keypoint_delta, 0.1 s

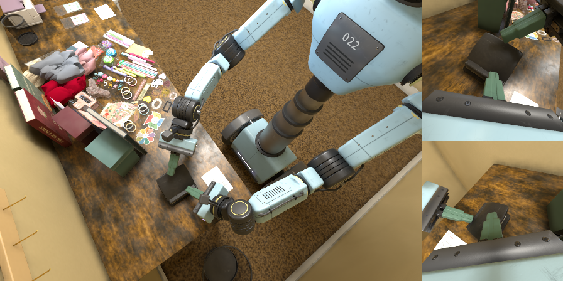R -70 654 175, -21 60 -77, -97 -1 26, 0. L -6 699 121, -68 60 43, 53 0 85, 0. Camera 752, 8 91 40, 100 -9 0

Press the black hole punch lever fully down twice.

R499504500 L500507500501501500501501500
